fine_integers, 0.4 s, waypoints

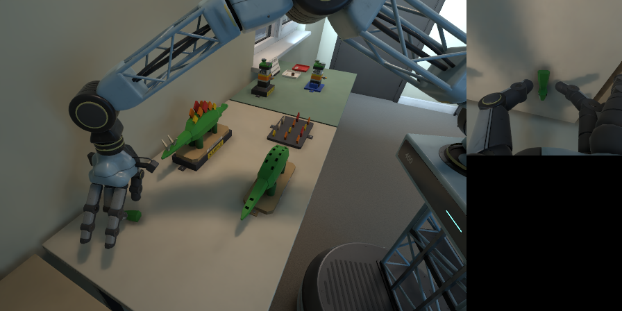R 901 107 62, 0 3 -100, 7 100 3, 43, tips 0 -34 176, 30 125 157, 0 32 178, -30 125 157. Base. Camera 586 510 569, 8 -79 -61, -99 -12 2
90145,10654,6218,-1100,-31336,-542,4292,0,-3391,17621,3034,12500,15651,0,3231,17841,-3034,12453,15700,0,0,0

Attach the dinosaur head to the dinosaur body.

90145,10654,5818,-1326,-31332,-650,5180,0,-3815,17612,3034,12511,15637,0,3623,17837,-3034,12483,15673,1,0,1
